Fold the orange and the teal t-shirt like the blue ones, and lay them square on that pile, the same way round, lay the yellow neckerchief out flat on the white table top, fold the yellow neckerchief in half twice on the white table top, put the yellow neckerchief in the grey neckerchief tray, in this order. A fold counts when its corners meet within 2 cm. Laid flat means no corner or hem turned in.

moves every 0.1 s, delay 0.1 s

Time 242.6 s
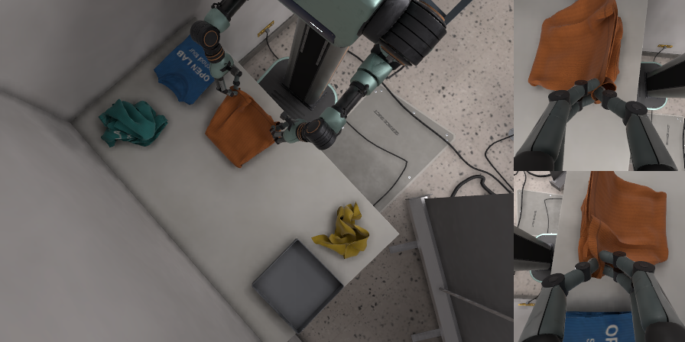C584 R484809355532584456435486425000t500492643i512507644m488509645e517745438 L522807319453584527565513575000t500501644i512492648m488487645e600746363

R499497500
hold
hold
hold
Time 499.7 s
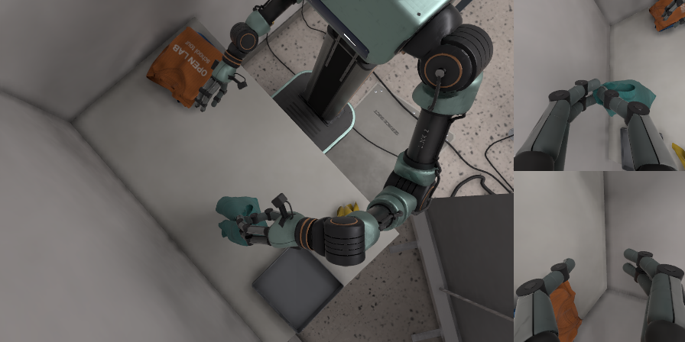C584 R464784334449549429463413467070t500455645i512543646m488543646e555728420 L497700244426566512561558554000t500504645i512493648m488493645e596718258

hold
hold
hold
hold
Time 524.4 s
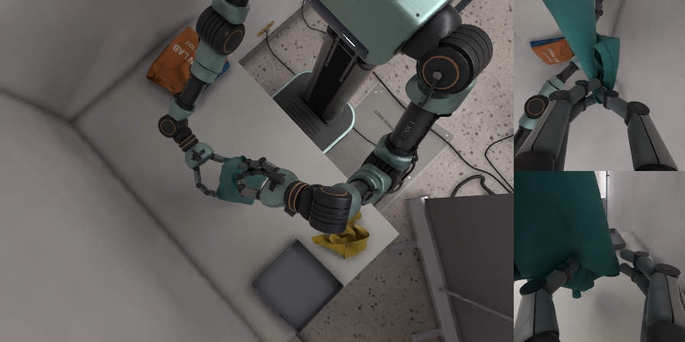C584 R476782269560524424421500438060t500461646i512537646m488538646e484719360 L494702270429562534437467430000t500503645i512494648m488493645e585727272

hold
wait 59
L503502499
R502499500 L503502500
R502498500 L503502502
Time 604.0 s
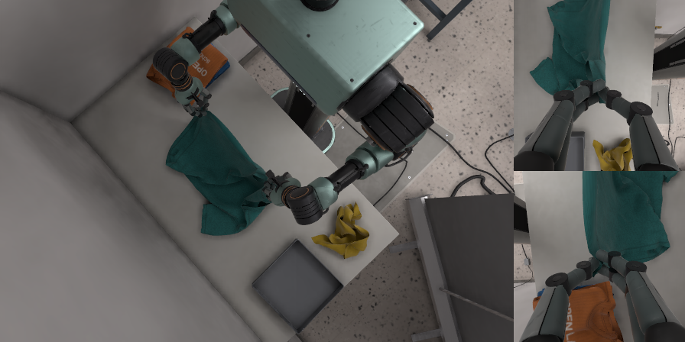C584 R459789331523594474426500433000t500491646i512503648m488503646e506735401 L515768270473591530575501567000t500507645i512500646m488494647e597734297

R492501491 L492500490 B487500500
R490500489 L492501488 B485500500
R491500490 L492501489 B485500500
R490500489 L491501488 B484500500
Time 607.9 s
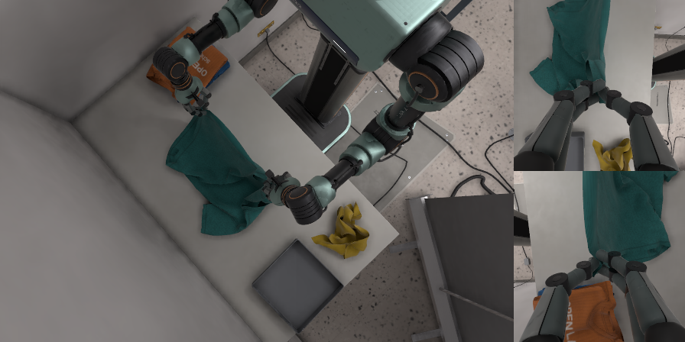C584 R459789332523594474426500433000t500491646i512503648m488503646e508740398 L515768270473592530575500567000t500507645i512500646m488494647e592739298

R514514509499500503500 L514515509497500501500
R517517512498500503500 L517518513497500501500
R518519513498500504500 L518520514497499501500
R517520513498500504500 L519522514497500501500
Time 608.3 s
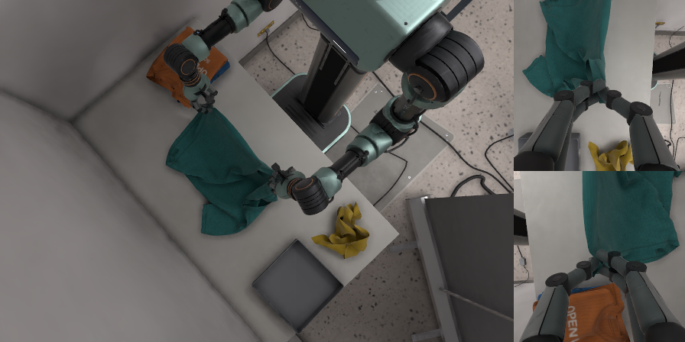C584 R464795336519594472426495433000t500491646i512503648m488503646e514740402 L520774275472592527574503567000t500507645i512500646m488494647e598739305

R516519511498500504500 L518523513497500501500
R516519511498500504500 L518524514496500501500
R516518511499500504500 L518523514496499501500
R515516510498500503500 L518522514497500501500
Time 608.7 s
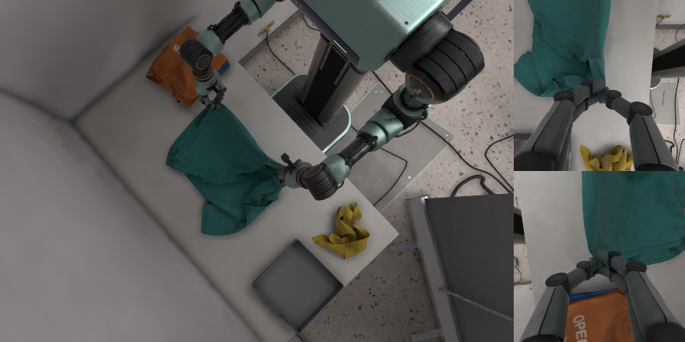C584 R470803341514594470426490434000t500491646i512503648m488503646e522739409 L526783281471593522574507567000t500507645i512500646m488494647e606738315

R515516510498500503500 L519523514497500502500
R515516510498500504500 L519524514496500502500
R515515510498500504500 L518523514495499502500
R514515510498500504500 L518523514495499503500
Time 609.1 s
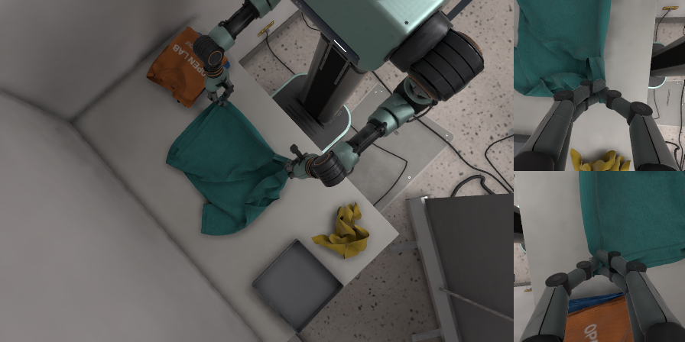C584 R475809346509594467427484434000t500491646i512503648m488503646e529737414 L533792287469593517574512566000t500507645i512500646m488494647e613735325

R513515510498500504500 L518524514495500503500
R512514509499500504500 L517523514495500502500
R512513509499500504500 L517524514495500502500
R512512508498501504500 L518524514495499503500
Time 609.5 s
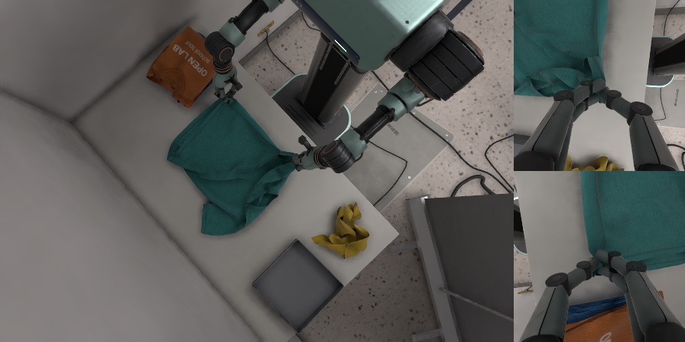C584 R479815350504594465428479434000t500491646i512503648m488503646e535734418 L539801293466593510573519566000t500507645i512500646m488494647e619731335

R511511507498500504500 L517524514495499503500
R510510506498500504500 L517524514495500503500
R508509505498500503500 L517525514495500503500
R507508503498500503500 L516525513494499504500
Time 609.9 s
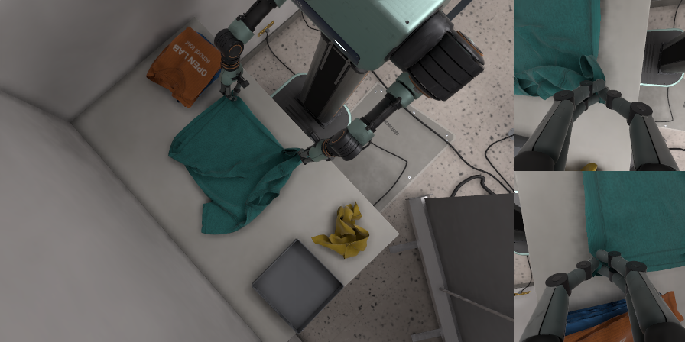C584 R483819353500593462429473435000t500491646i512503648m488503646e539732420 L545811299462593504572527564000t500507645i512500646m488494647e623726342

R505507502 L515526513493499505500
R505505502499500502500 L514524512493499505500
R503504501 L513521511494500504500
R503502501499500501500 L509515507495500503500
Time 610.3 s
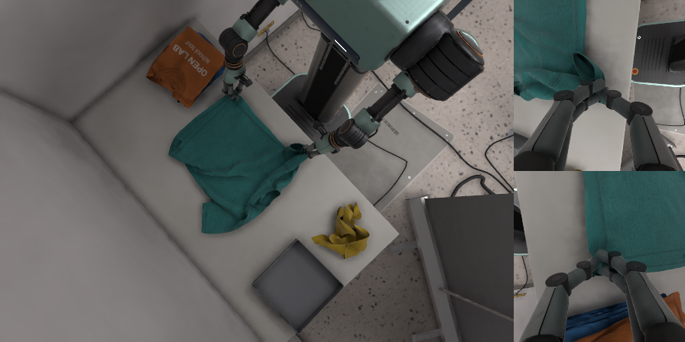C584 R484821354497592461429470436000t500491646i512503648m488503646e541731422 L551820304457590495569537563000t500507645i512500646m488494647e626722347

L506510505497500502500
L503505502
R502501499
hold
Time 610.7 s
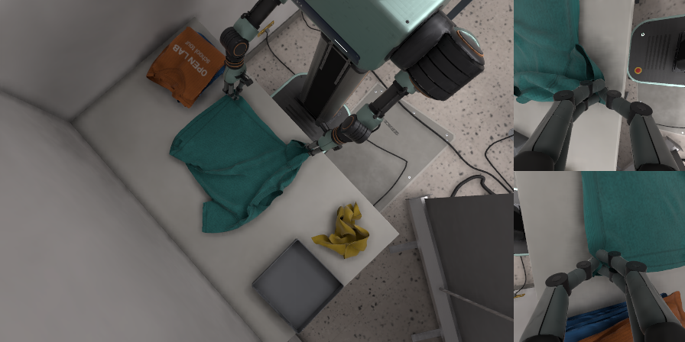C584 R484821354496592460430469436000t500491646i512503648m488503646e541730422 L552823306455589492568541561000t500507645i512500646m488494647e626721349

hold
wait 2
L501502500
R501501500 L500503501
hold
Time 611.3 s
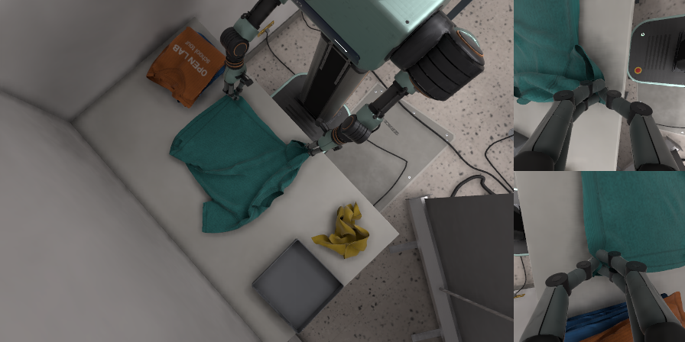C584 R484821354496592460430469436000t500491646i512503648m488503646e541730422 L552823305455589492568540561000t500507645i512500646m488494647e626721349

R501501499
hold
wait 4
L502502500t500488494i500508496m500510495
L503503499t500500498i500495499m500498498
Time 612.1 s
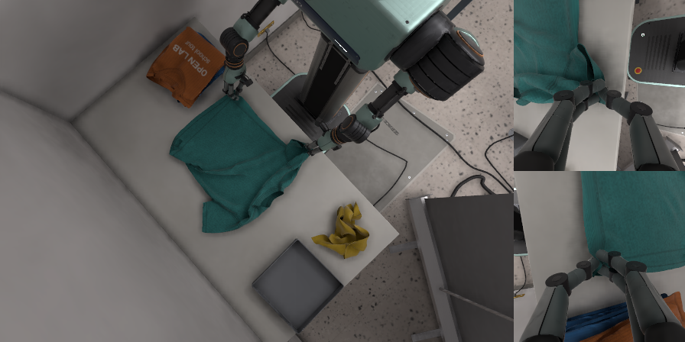C584 R484822354496592460430469436000t500491646i512503648m488503646e541731422 L552824306455589492568540561000t500507645i512500646m488494647e625721349

L504504499t500517500i500479501m500483500
L504504499t500525501i500474501m500478500
L503504500t500525501i500477501m500476500
L503504500t500514500i500483500m500486500
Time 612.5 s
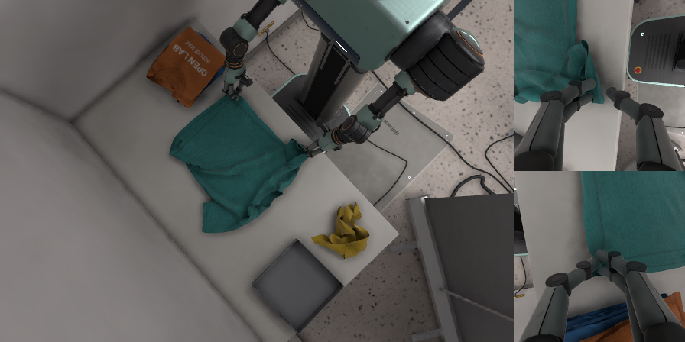C584 R484822354496592460430469436000t500492646i512503648m488503646e541731422 L553825305455589492568540561026t500523646i512482647m488479647e626722348

hold
hold
L503503500t500504501
Lt500505501
L503500500
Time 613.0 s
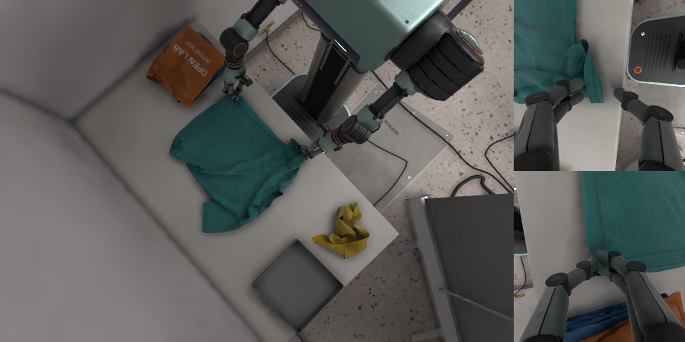C584 R484822354496592460430469436000t500491646i512503648m488503646e541731422 L553825305455589492568541561043t500529645i512469647m488469647e626722348

L503495500499502500500t500506501
L502488499499505500500
L501481498498508500500t500500501
L500479495497512499500t500498500
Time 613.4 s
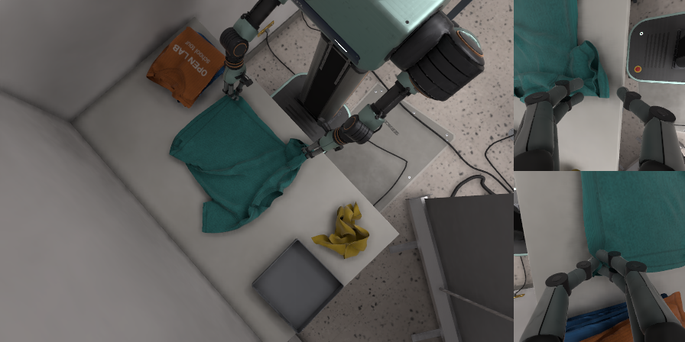C584 R484822354496592460430469436000t500491646i512503648m488503646e541731422 L553821305455589493571541558048t500535646i512469647m488469647e627721348

L500482493496514499500
L500490494497510499500
hold
hold
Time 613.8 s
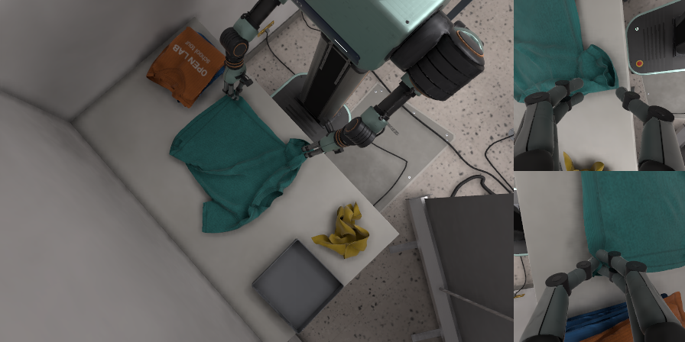C584 R484822354496592460430469436000t500491646i512503648m488503646e541731422 L553815303456589496579542544047t500533646i512469647m488469647e630719348

hold
L495497492498507500500
L489492483497514499500
L484490475496518498500
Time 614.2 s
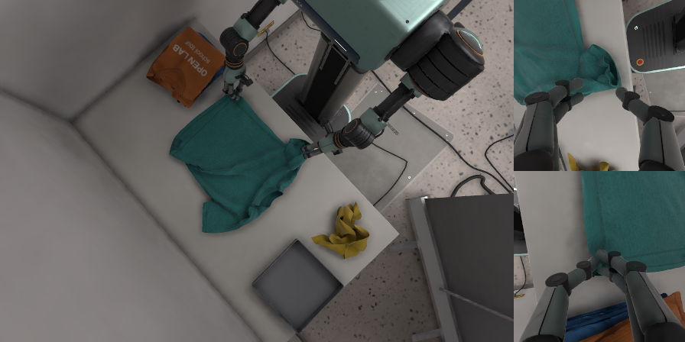C584 R484822354496592460430469436000t500491646i512503648m488503646e541731422 L551813301455589497582542538046t500533646i512469647m488469647e630720347

L482491472496518498500
L479493469495518498500
L478494469495518498500
L479496470495518498500
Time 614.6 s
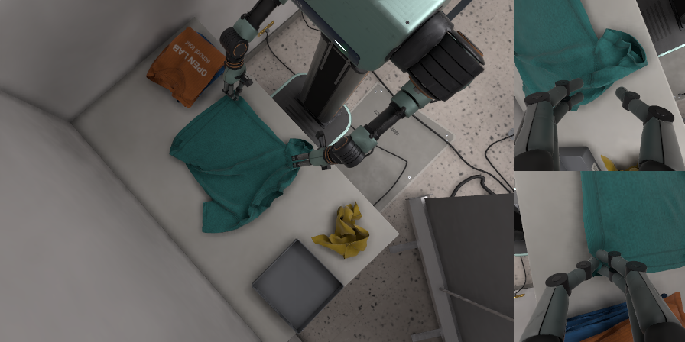C584 R484822354496592460430469436000t500491646i512503648m488503646e541731422 L543810290458591502590541514046t500533646i512469647m488469647e626727336

L479497471496518499500
L482500475496517498500
L484501477495517498500
L485502480495518498500
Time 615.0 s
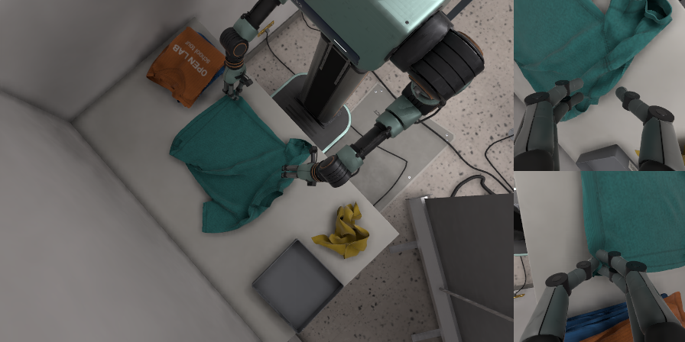C584 R484822354496592460430469436000t500491646i512503648m488503646e541731422 L534808279462592507592538488046t500533646i512469647m488469647e618734324

L485503480495518498500
L485505480496518498500
L486506480496517498500
L486507480496517498500
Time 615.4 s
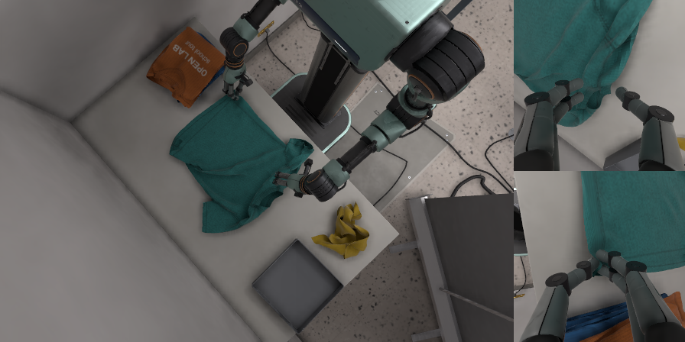C584 R484822354496592460430469436000t500491646i512503648m488503646e541730422 L528809271467594510586534463046t500533646i512469647m488469647e609738315

L485507480495517499500
L484508480495518499500
L485509482495517498500
L488509484496514498500
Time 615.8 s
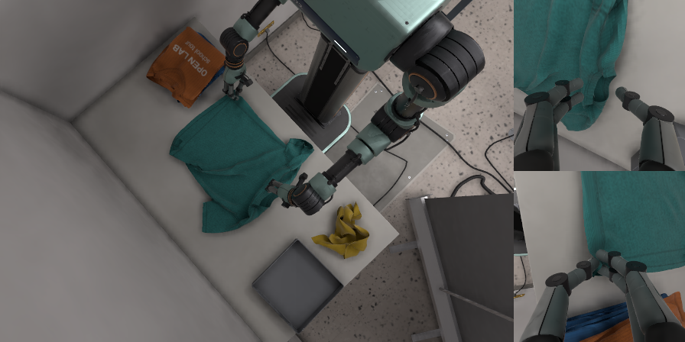C584 R484822354496592460430469436000t500491646i512503648m488503646e541730422 L521812263472595511575529441046t500533646i512469647m488469647e598739307

L490508487497511499500
L495506491498508499500
L498504494498505499500
L500503497
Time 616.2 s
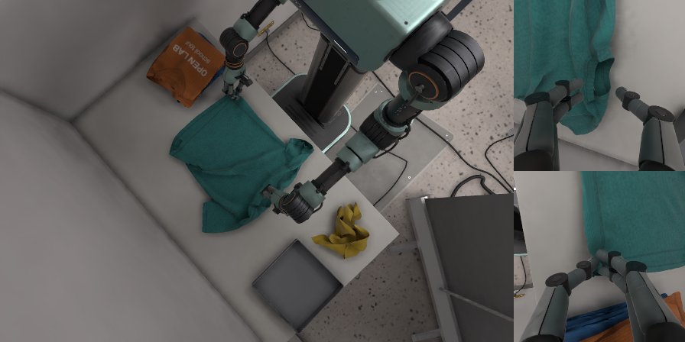C584 R484822354496592460430469436000t500491646i512503648m488503646e541730422 L517815258476596511566525429046t500533646i512469647m488469647e591739302

hold
hold
hold
L500502501501500501500t500494500i500505500m500505500
L499503502502500502500
